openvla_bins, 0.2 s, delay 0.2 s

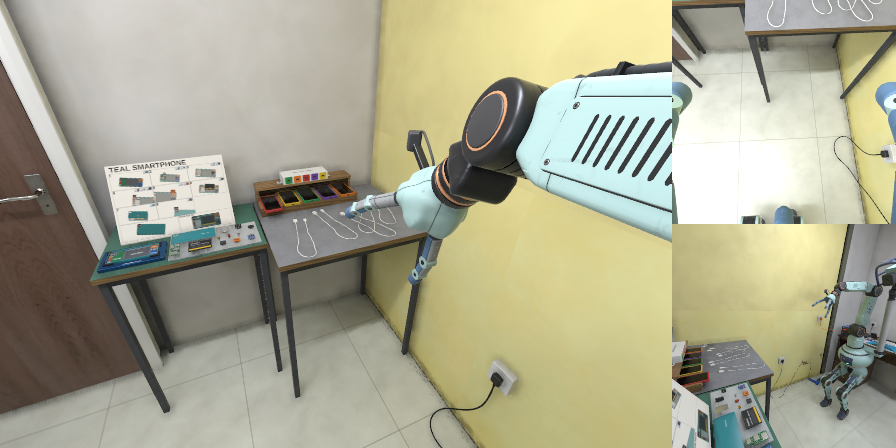R 103 7 481, -23 34 91, 94 32 11, 142, tips 0 -82 147, 71 41 147, -71 41 147. Base. Head -20 30. Camera 628, 0 -87 -49

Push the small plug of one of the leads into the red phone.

128 128 128 128 128 128 255 128 128 128 128 128 128 128 128 128 158 120 129 128 128
